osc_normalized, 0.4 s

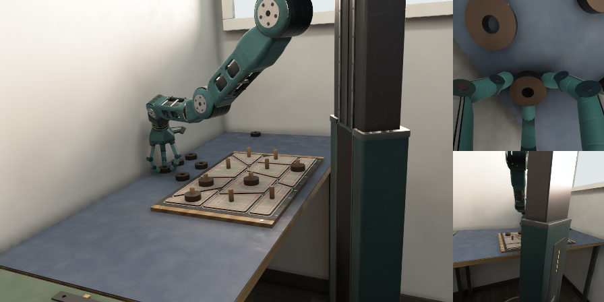R 430 -468 837, 0 0 -100, -10 100 0, 44, tips 0 -32 152, 25 14 152, -26 15 152. Base. Camera 287 990 1287, -6 -96 -27, -100 8 -6

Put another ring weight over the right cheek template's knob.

[-0.005, -0.005, 0.053, 0.000, 0.000, 0.000, 0.67, 0.000, 0.152, -0.071, -0.179, -0.106, -0.122, 0.183, -0.105, -0.115, 0.000, 0.000, 0.000]
